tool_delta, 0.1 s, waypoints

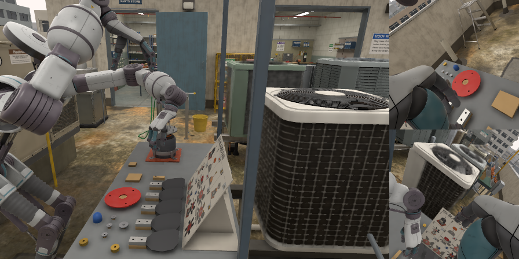R -239 73 1001, 0 100 0, 99 0 10, 119, tips 21 -14 152, 30 130 154, 6 130 155. L -162 443 1108, -1 100 2, 47 -1 88, 31, tips 21 -32 153, 34 -84 155, 9 -84 154. Base. Camera 637, 1 31 95, 100 -2 0

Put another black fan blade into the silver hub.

R500500499500500500500 L483467525501498478500t500500500i500500500m500500500 B500499501
